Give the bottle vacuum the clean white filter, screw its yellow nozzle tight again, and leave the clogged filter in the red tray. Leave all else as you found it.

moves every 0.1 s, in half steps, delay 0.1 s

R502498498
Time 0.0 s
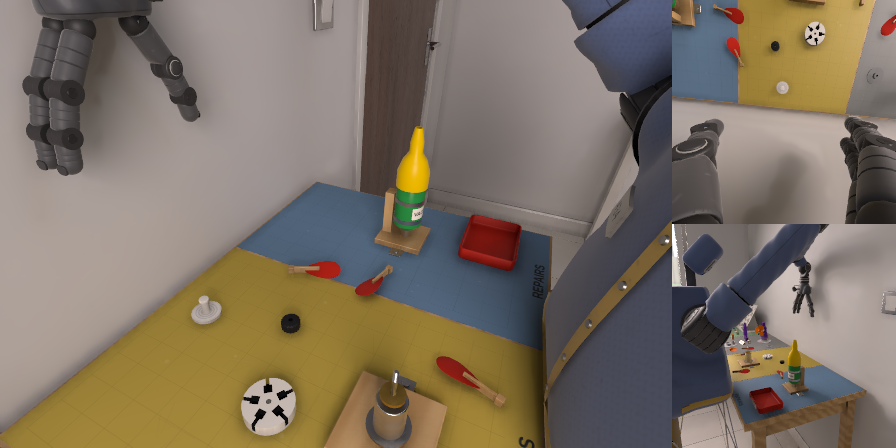C533 R442531356501600499460500408152t500408677i515590678m485590678e531428422

B496500500
B486500500
R503496496 B473500500
B461500500
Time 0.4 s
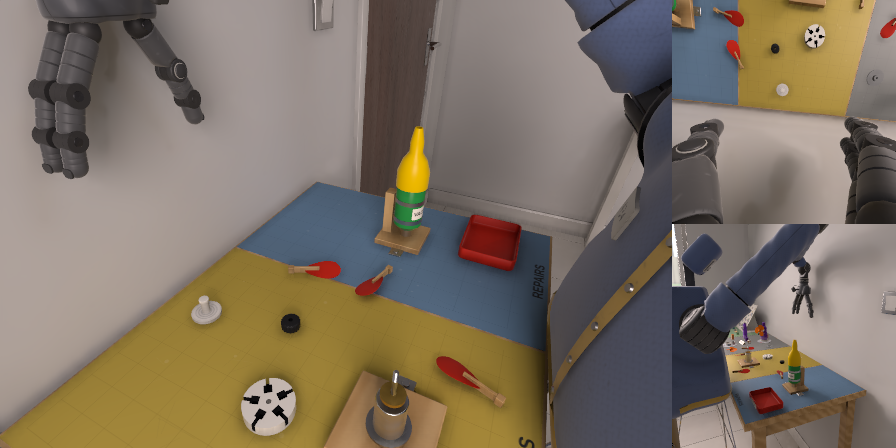C533 R445532355501600499460500408152t500408677i515590678m485590678e533428422

B450500500
B441500499
B436500499
B435500500
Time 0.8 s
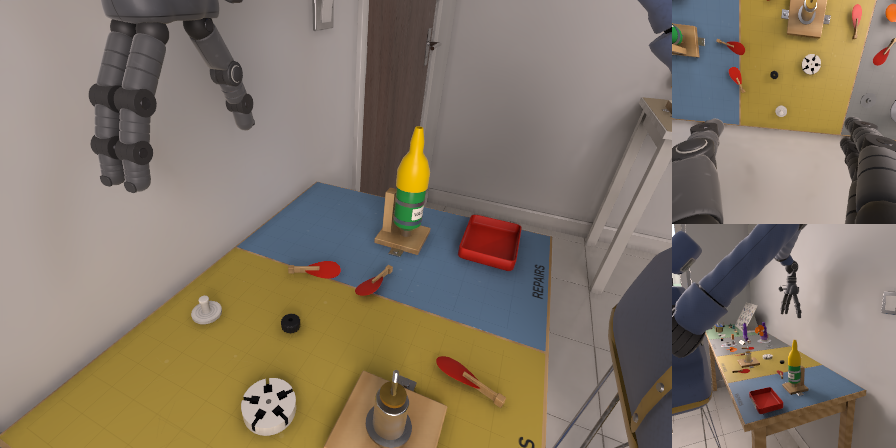C533 R466531346501600499460500408152t500408677i515590678m485590678e552428414

B437500500
B442500499
B450500499
B460500500
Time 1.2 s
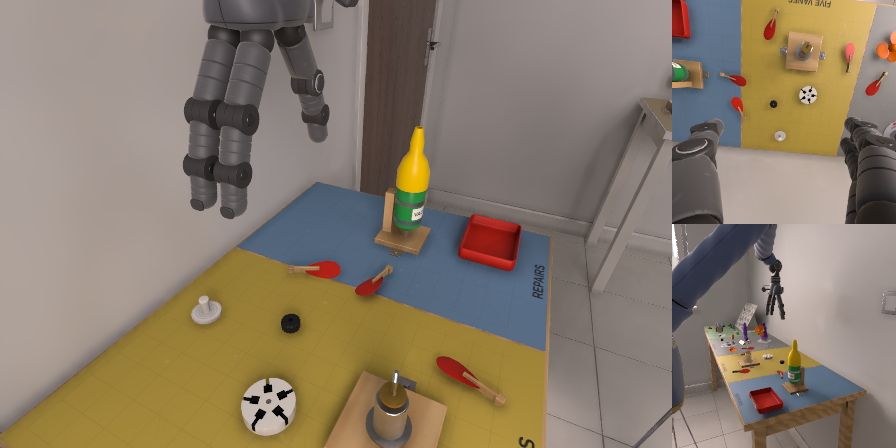C533 R489531336501600499460500408152t500408677i515590678m485590678e575428403

B473500500
B487500500
hold
hold
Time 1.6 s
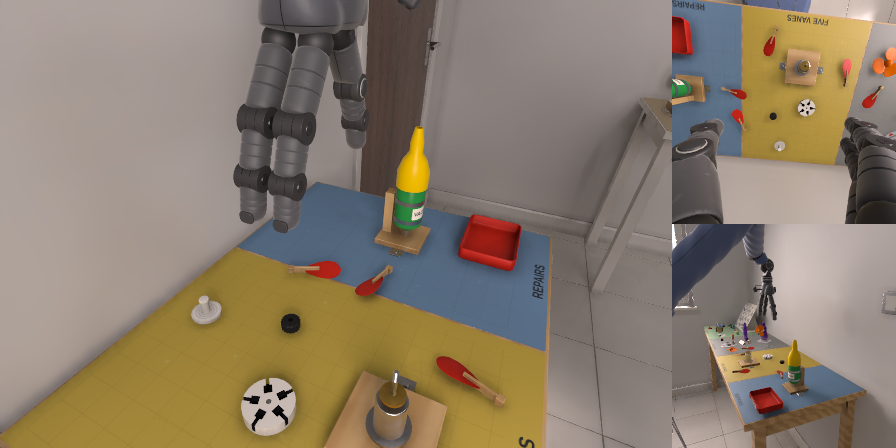C533 R498531332501600499460500408152t500408677i515590678m485590678e586428398

R503496496
hold
hold
hold
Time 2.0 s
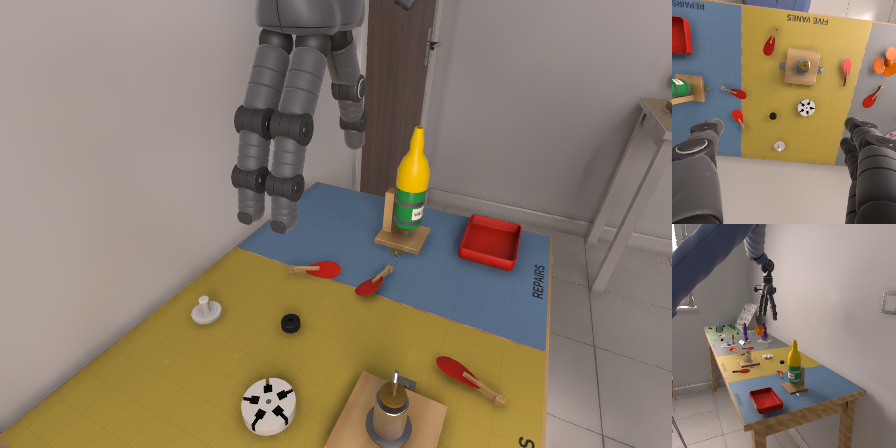C533 R497531332501600499460500408152t500408677i515590678m485590678e586428398

hold
R513496522t500502500i500498500m500498500
R531494550502504502500t500511500i500489500m500489500
R547492582502516502500t500512500i500488500m500488500e562480556
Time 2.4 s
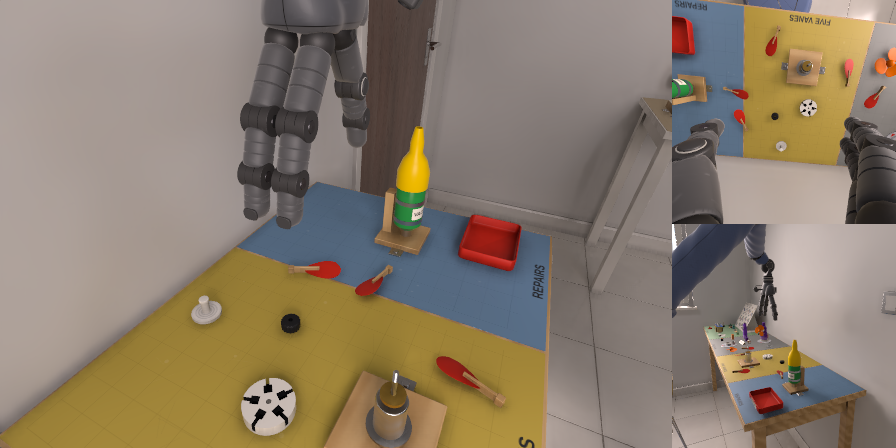C533 R499531335501600499460500409152t500410677i515589678m485589678e587428400

R558494599500532502500t500510499i500489499m500489499e577478562
R561494607500542500500t500508499i500490499m500490499e577494578
R561498609500546498500t500506500i500489500m500489500e568514586
R559498609500544498500t500506500i500488500m500488500e568516584
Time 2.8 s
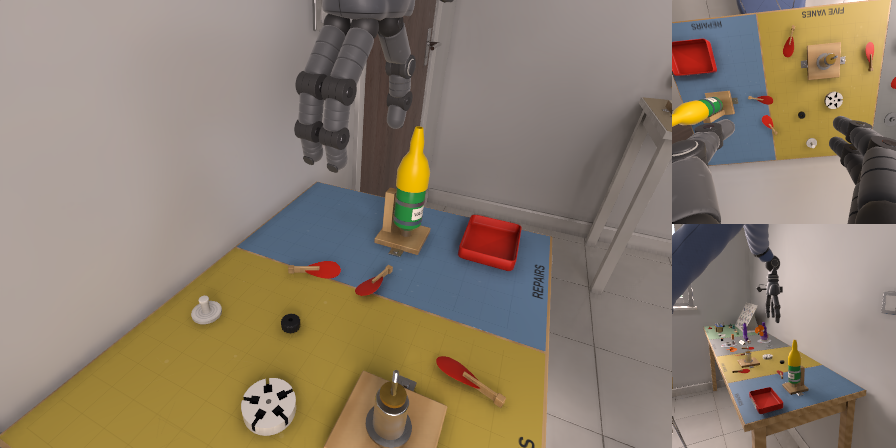C533 R511530356500600500439499420126t500424677i515573678m485573678e602425414

R559498609502540500500t500506500i500488500m500488500e573516579
R561498609502538500500t500507500i500488500m500488500e579508566
R563500609502540498500t500508500i500488500m500488500e587496549
R561500609500548498500t500509500i500488500m500488500e585502549
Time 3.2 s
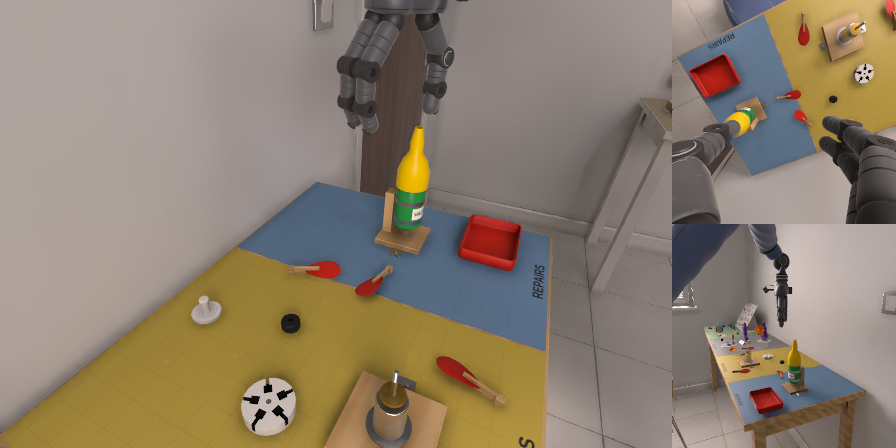C533 R523531380499600500418499442104t500432677i515558678m485558678e619428431

R559504605502552500500t500509500i500495500m500495500e574518557
R551508594502536500500t500509500i500495500m500495500e562526554
R543512577502516498500t500509500i500496500m500496500e550522542
R529514551502506498500t500510500e532518528
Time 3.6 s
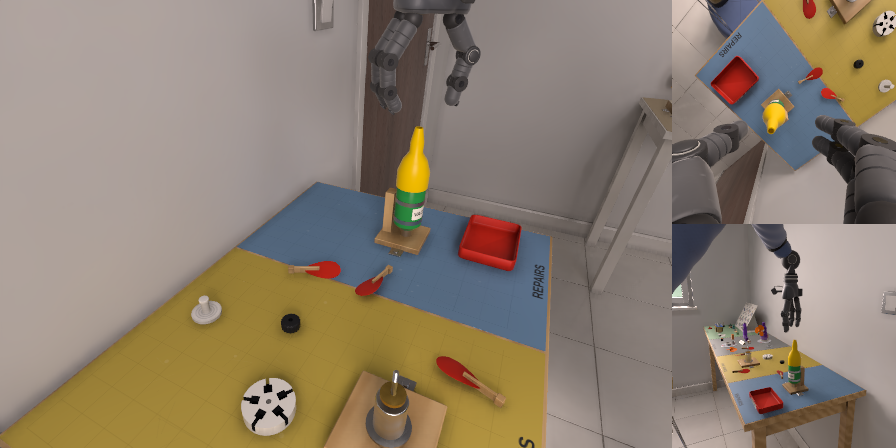C533 R535532401499600499405499468085t500443677i515550678m485550678e636430442

R518512530t500501500i500497500m500497500
R510508511502502500500t500510499i500490499m500490499
R504506503t500502500i500499500m500499500
R502504500t500513498i500493499m500493499
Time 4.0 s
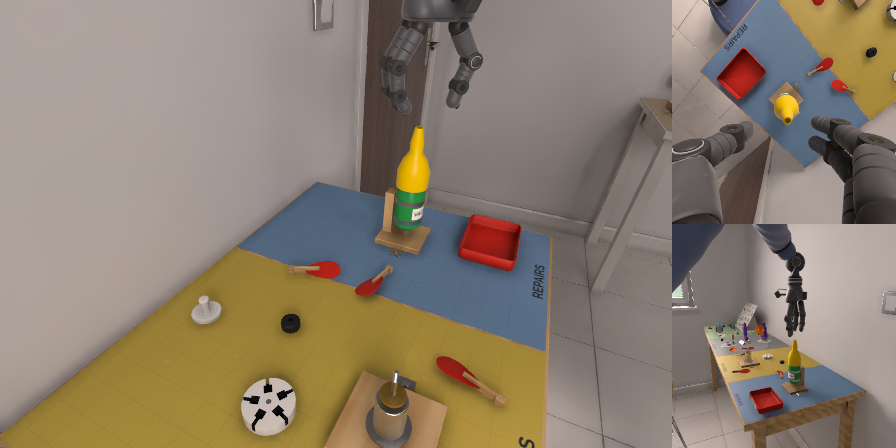C533 R538535408500600500404500471069t500451676i515543678m485543678e641433447

Rt500499500i500505500m500505500
hold
Rt500495501i500505501m500505501
hold
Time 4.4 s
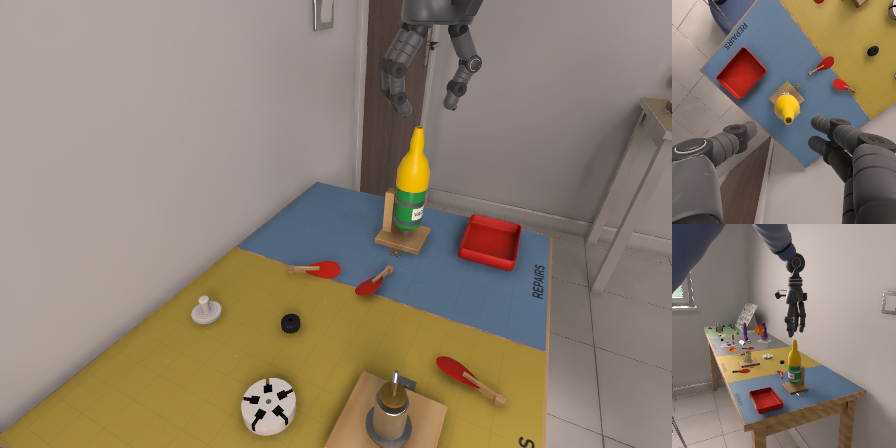C533 R538536408500600500404500471070t500453676i515545678m485545678e641433447

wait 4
R503496494
hold
hold
hold
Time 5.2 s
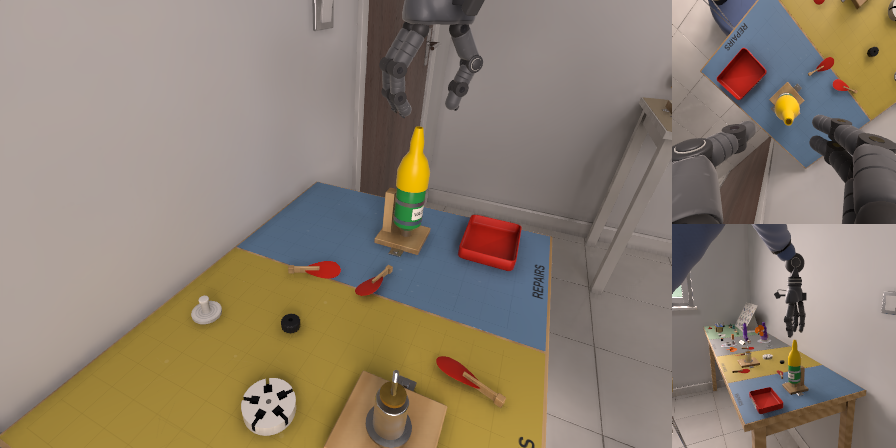C533 R538536408500600500404500471073t500452677i515547678m485547678e641433447

R499522496t500502500i500499500m500499500
R497552494t500506499i500496499m500496499
R495584493t500502500i500498500m500498500e471536524
R495598493t500499500i500500499m500500499e469542524
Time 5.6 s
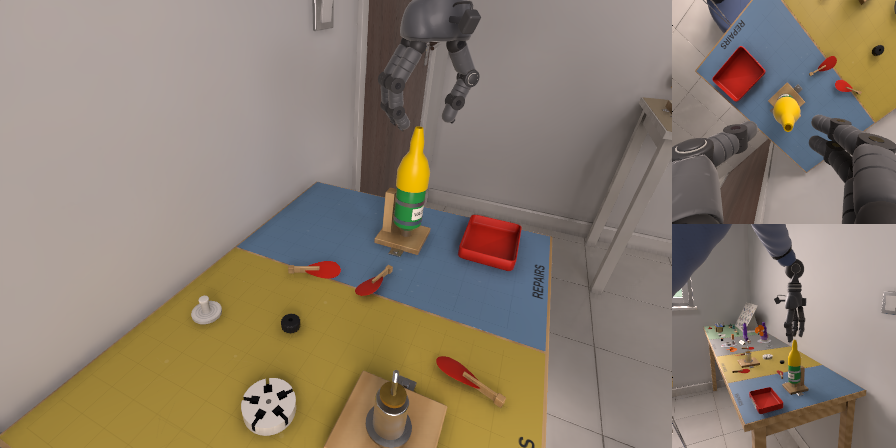C533 R538543407500600500404500471067t500455676i515545678m485545678e639436449

R499602494i500501500m500501500e469546528
R501590496e473546528
R504566497e481536521
R502542498
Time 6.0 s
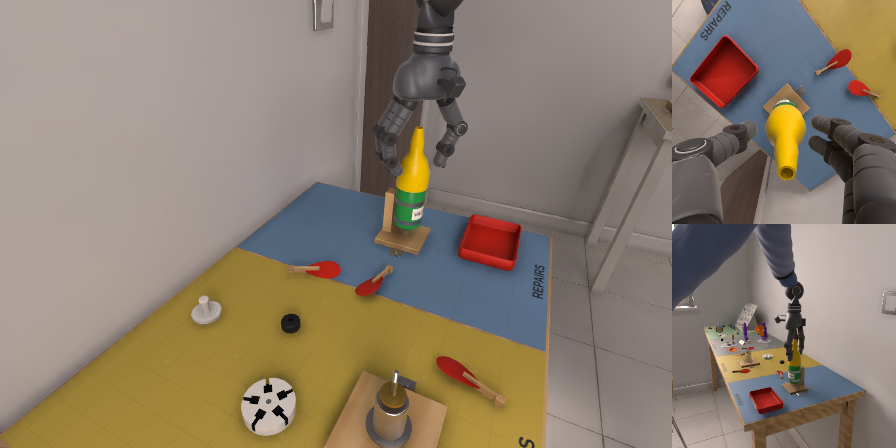C533 R537564407501600500404501471070t500453676i515545678m485545678e632444453

R502520498
hold
hold
Rt500504500i500496500m500496500
Rt500505500i500495500m500495500
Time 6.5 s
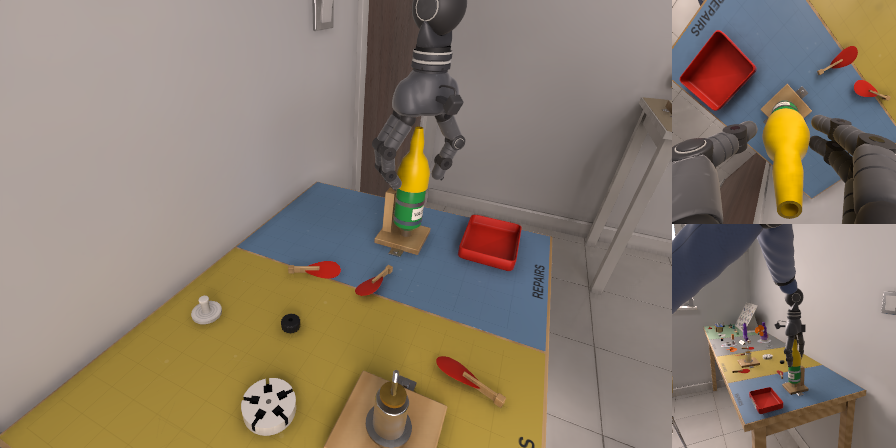C533 R538568407500600500404500471070t500453676i515545678m485545678e631447455

Rt500505500
Rt500505500i500495500m500495500
Rt500505500i500495500m500495500
Rt500505500i500495500
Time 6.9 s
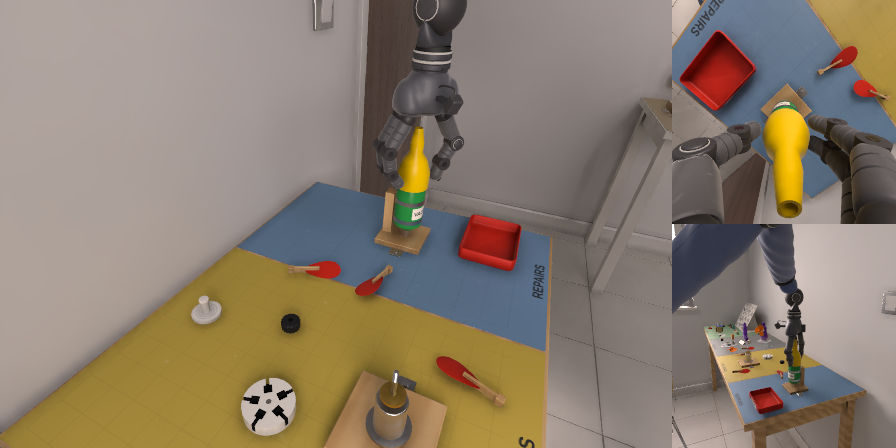C533 R537568407500600500404500471058t500459677i515540678m485540678e631447455

Rt500505500i500495500m500501500
Rt500501500i500500501
Rt500510498i500493499m500492499
Rt500520494i500484496m500482496
Rt500528490i500477493m500476494
Rt500527491i500478494
Rt500528491i500477494m500476494
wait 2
R502496498500474500500
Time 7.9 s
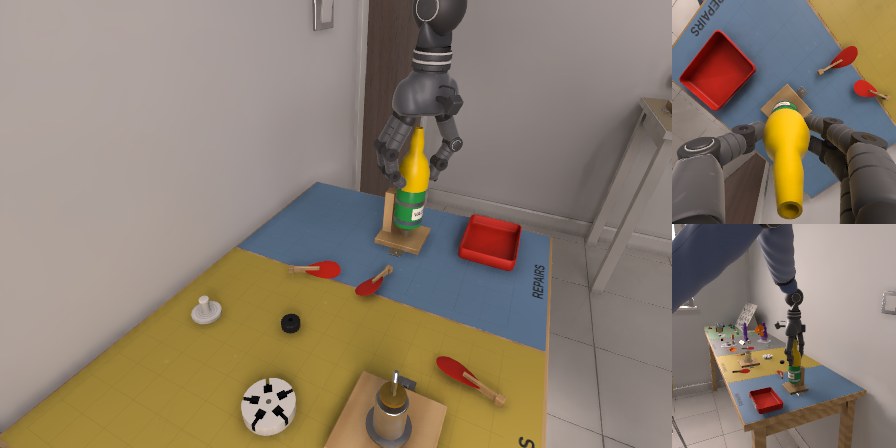C533 R538568407500600500404500471050t500465676i515536678m485538678e631447455

R502496498500446500500e499514510
R502496500502424500500e498522514
R502496502502412500500
R502496502502406500500
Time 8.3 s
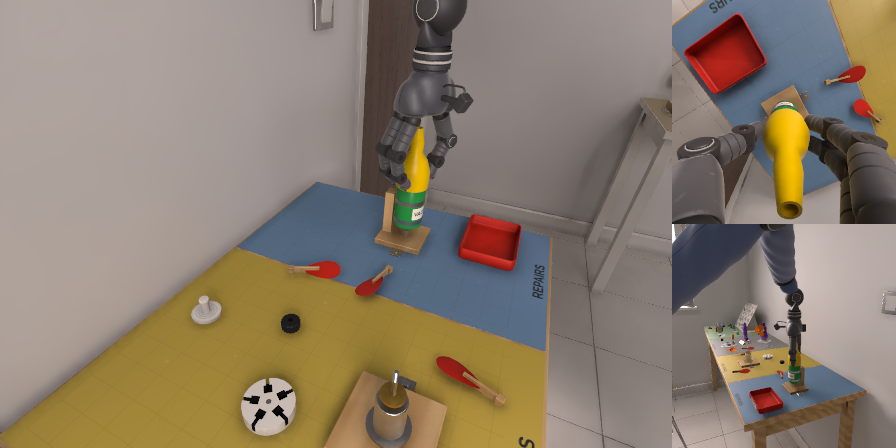C533 R538568407500600500419500442050t500465676i515536678m485538678e631449456

R500496502502404498500e501488492
R500496502502404498500
R500496500502402500500e501484490
R500496502502400500500
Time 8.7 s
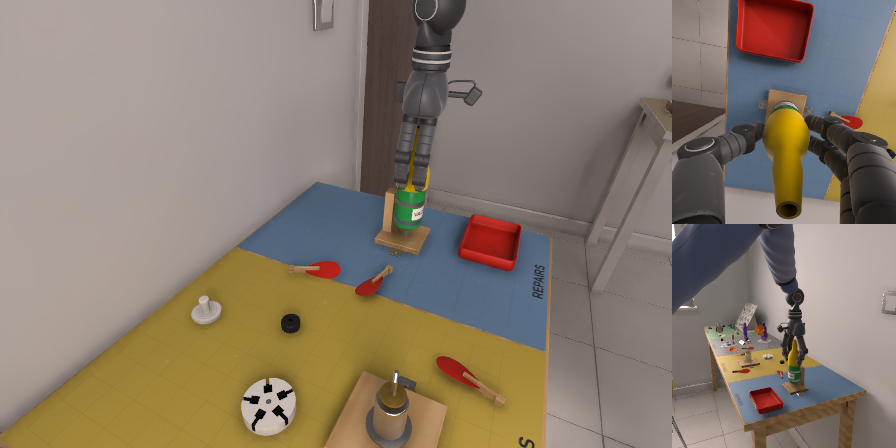C533 R537568408500600500475500403050t500465676i515535678m485538678e631447455

R498496500502400500500e498482486
R498496500502400500500
R498496500502400500500e498484486
R498496500502400500500
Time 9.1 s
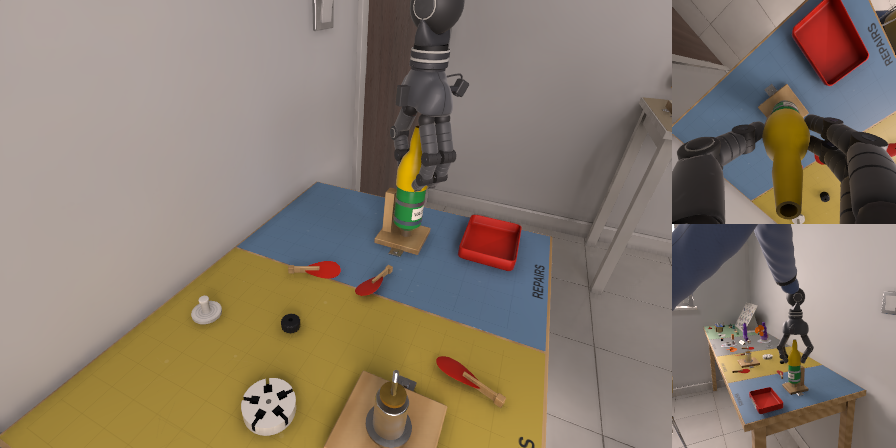C533 R537568408500600499546499411050t500465676i515535678m485538678e632444453

R498496498502402500500e496482484
R498496498502400500500
R498496498502400502500e498482482
R497496496502400502500
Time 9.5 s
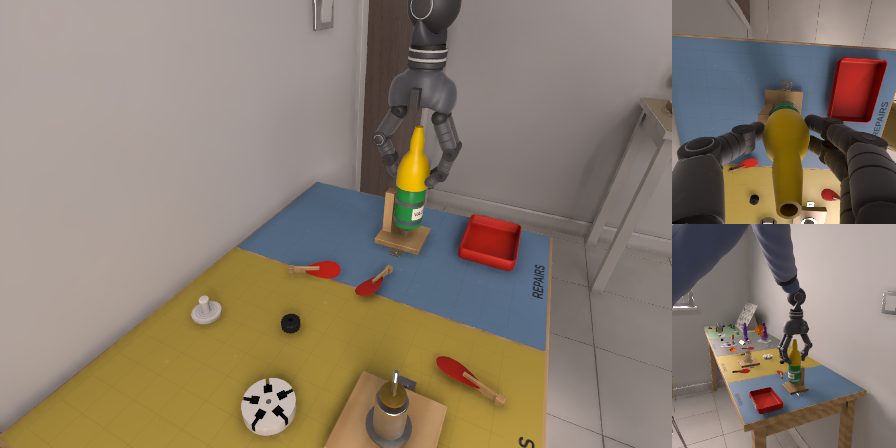C533 R536568408501600499593499464050t500465676i515535678m485538678e631440449

R497496496502402500500e496482482
R497496496502400500500
R497496494500400502500e500482484
R499496494500402502500
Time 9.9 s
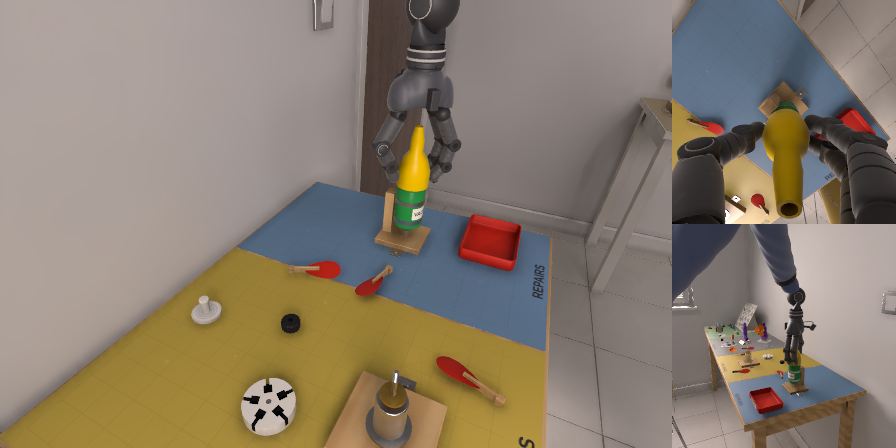C533 R536568408501600500593499536050t500465676i515535678m485538678e630435445

R499496494500400500500
R499496494502398500500e497482480
R501496494500404500500
R501496494500424502500e502510512
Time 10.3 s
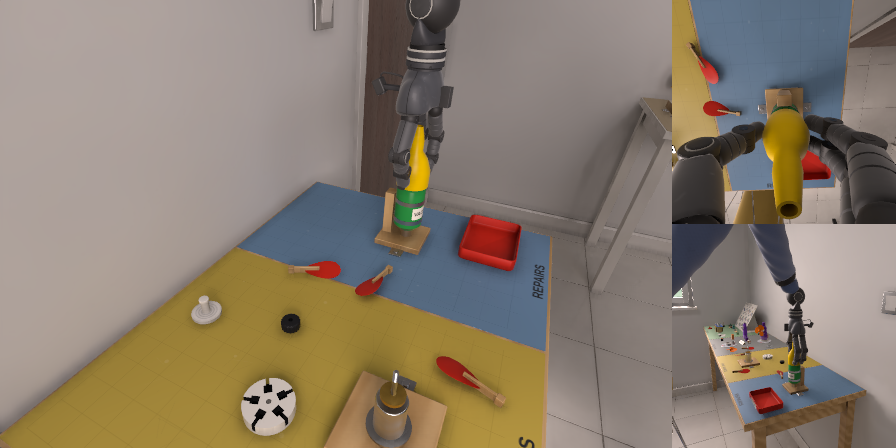C533 R536567407501600500546500589050t500465676i515535678m485538678e630431441

R499496496500446502500t500520494i500484496m500483496e501534534
R500496498500472500500t500506499i500495499m500495499
Rt500499500i500501500m500501500
Rt500498500i500503500m500503500
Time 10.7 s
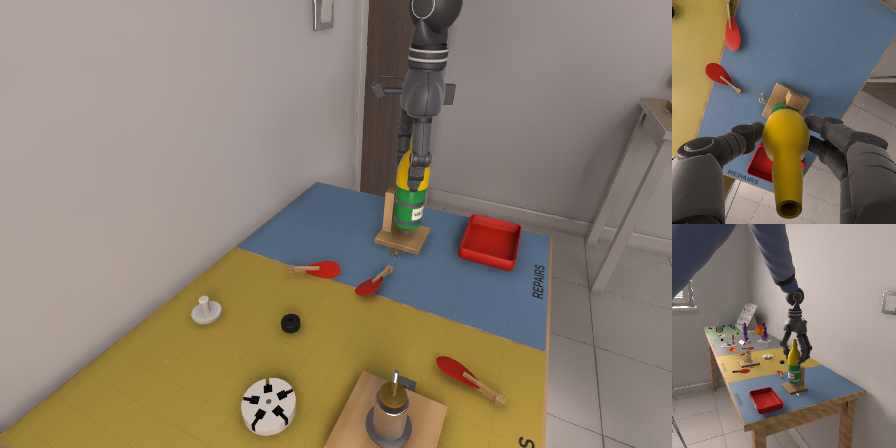C533 R536567407500600500505500600051t500464676i515535678m485538678e630434443

Rt500497500i500503500m500503500
Rt500496500i500504500m500504500
Rt500494500i500505500m500506500
Rm500504500
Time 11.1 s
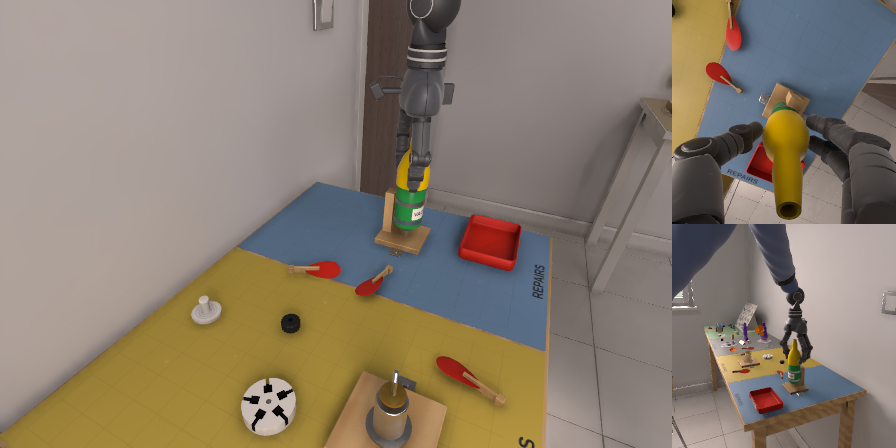C533 R536567407500600500505500600058t500460676i515539678m485542678e630434443

Ri500503500m500500501
hold
Rm500498500
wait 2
R502498498500526502500e497548541
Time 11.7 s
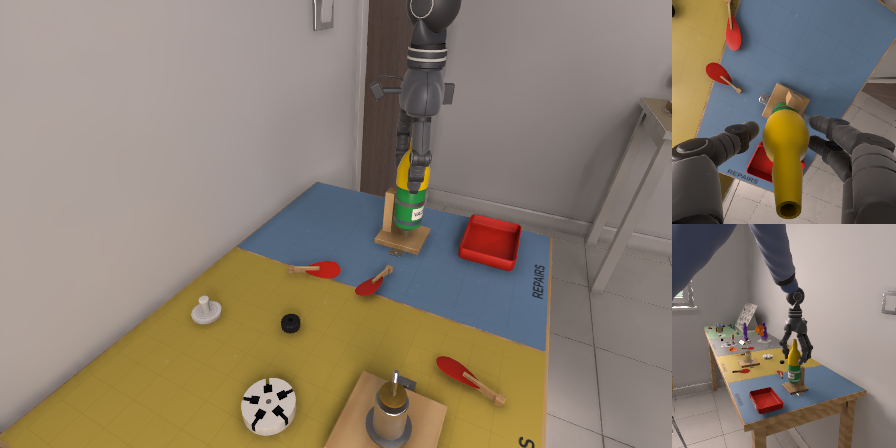C533 R536567407500600500505500600065t500456676i515543678m485543678e630434443

R500498498500556502500e497580569
R501500504500580500500
R501498504500592500500
R500496500500598500500
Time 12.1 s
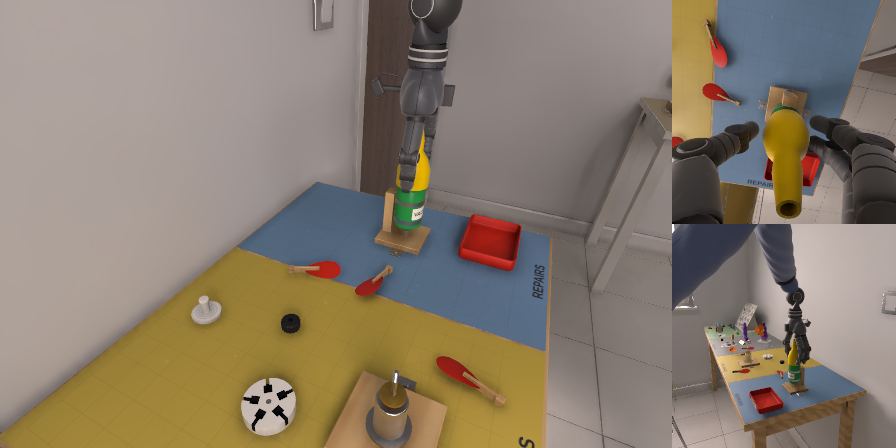C533 R536567407500600500539500592065t500456676i515543678m485543678e630444452

R502496500500600500500
R502498502500600500500e502522518
R503500504500602500500
R504498501500600500500e504518514
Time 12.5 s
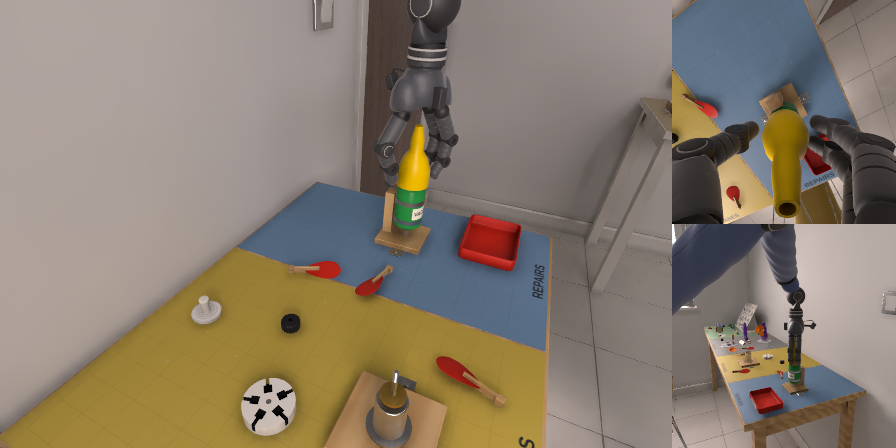C533 R536567408500600500590500543065t500456676i515543678m485543678e630449456

R504498499500600502500
R506496497500600502500e504518514
R506498499498600500500e505504505
R504496499498596500500
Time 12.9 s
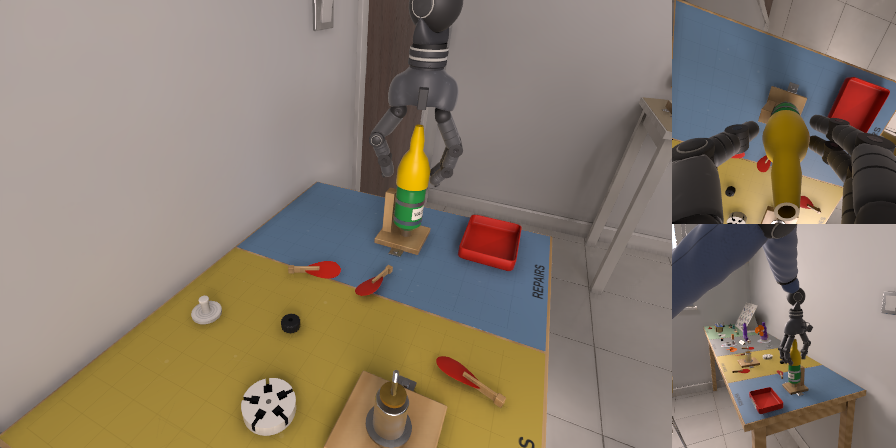C533 R536567409500600500596500472065t500456676i515543678m485543678e630452458

R504496497500592500500e501508506
R504498497500594500500
R503498496500596500500e499516510
R503498496500600500500
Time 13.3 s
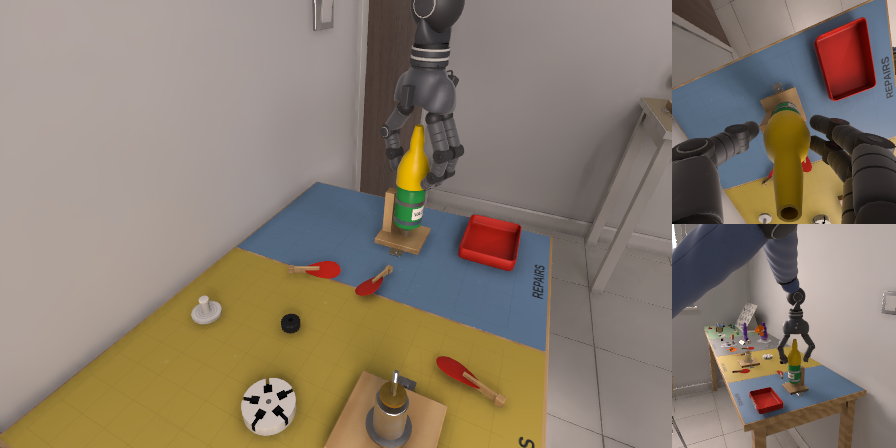C533 R537567409500600500556500417065t500456676i515543678m485543678e631453459

R503498496500598500500e499516510
R503496496500596500500
R503496494500596500500e499516510
R501498494498596500500
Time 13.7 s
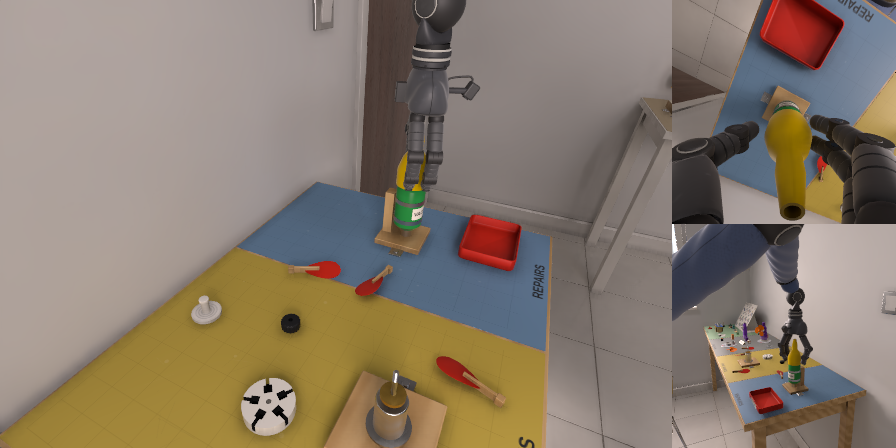C533 R538567408500600500488500401065t500456676i515543678m485543678e631456460

R499498494498596500500e497514508
R499498494500598500500
R499496494500596500500e497508504
R499498494500578502500e503488494
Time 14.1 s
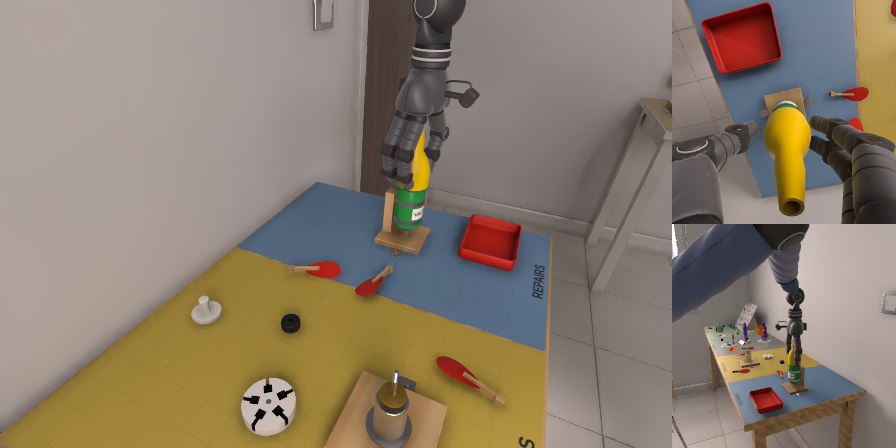C533 R537567408500600500426500433065t500456676i515543678m485543678e629458462

R499496496500556502500t500504500i500496500m500496500e507480489
R501496496500530500500t500505500i500495500m500495500
hold
Rt500505500i500495500m500495500
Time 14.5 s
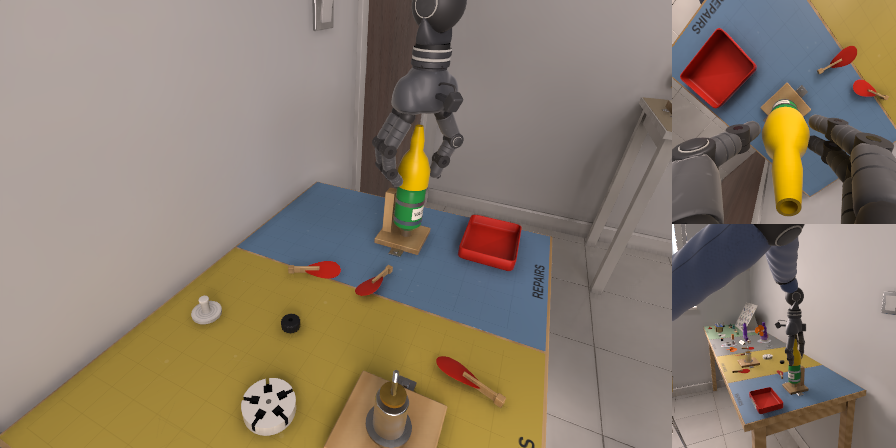C533 R537567407500600500404500471060t500458676i515541678m485541678e630455460

Rt500505500i500495500m500495500
Ri500500501m500495500
Rt500505499i500496499
Rt500516496i500488497m500488497
Rt500526492i500479495m500480495
Rt500528491i500478494m500478494
R502496498500496500500t500529490i500477494m500477494
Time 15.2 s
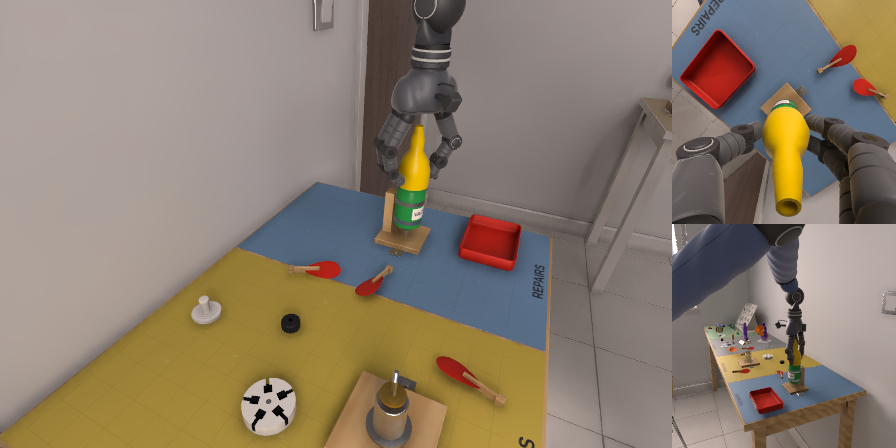C533 R537567407500600500404500471051t500463676i515536678m485537678e630456460

R502496498500474500500
R500496498500446500500t500528491e502494498
R500496498502422500500
R500496498502406500500e501486492
